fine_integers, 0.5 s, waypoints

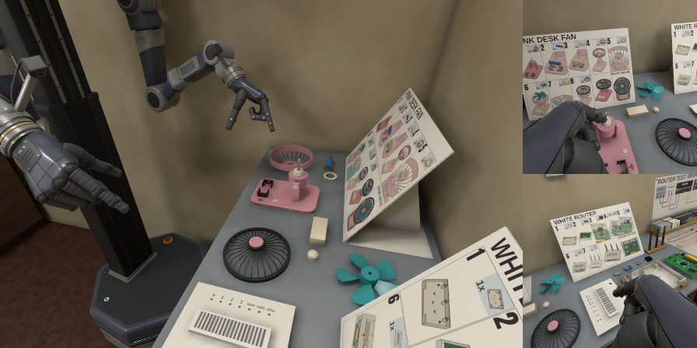R 443 -264 240, 39 55 -74, 82 -57 0, 72, tips 15 -12 123, 15 106 124, 6 44 75, -10 40 66, -21 39 60. L 489 115 210, 15 -54 -83, -97 -26 0, 72, tips 15 12 123, 15 -106 124, 6 -44 74, -10 -40 67, -21 -39 60. Base. Camera 823 -482 490, -39 75 -54, 90 44 -3
44334,-26368,24042,-23594,-12274,-9076,7198,1510,-1229,12299,1535,10554,12376,597,4385,7466,-973,4024,6635,-2144,3928,5986,48868,11498,20953,21472,-16421,6590,7191,1511,1228,12299,1534,-10554,12376,600,-4373,7440,-974,-4010,6662,-2145,-3927,5986,0,0,0

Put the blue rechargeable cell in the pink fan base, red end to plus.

44583,-26683,23850,-23567,-12247,-9054,7160,1492,-1200,12307,1560,10563,12422,599,4384,7456,-975,4049,6649,-2128,3971,6073,49096,11180,20887,21481,-16426,6568,7171,1501,1195,12310,1560,-10563,12422,587,-4335,7517,-976,-4069,6640,-2128,-3971,6073,8283,-6325,2114
